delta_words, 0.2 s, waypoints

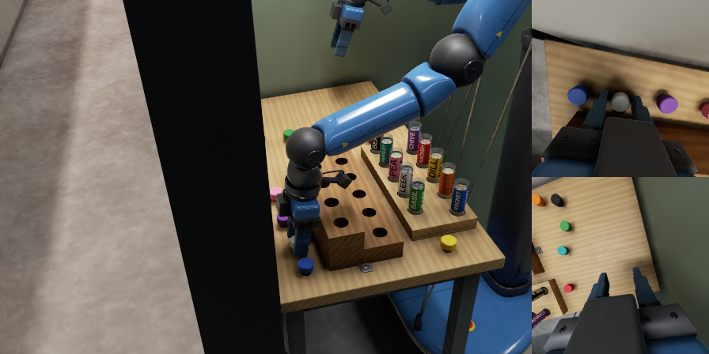R 141 658 1442, -29 96 -2, -8 0 100, 44. L 0 808 863, -12 99 -2, -19 0 98, 44. Base. Camera 832, -5 60 80, 100 8 0

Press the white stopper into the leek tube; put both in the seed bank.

R right 0 L down 1 close 24 B500500500
